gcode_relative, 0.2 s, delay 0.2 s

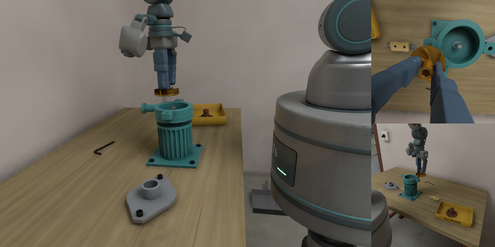R 453 -167 1003, 0 0 -100, 42 91 0, 23. Camera 387 555 1121, 1 -95 -32, -100 0 -5

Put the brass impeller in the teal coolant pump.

G91 G1 X-6.0 Y20.7 Z-5.1 A0.0 B0.0 C-0.8 S0.0
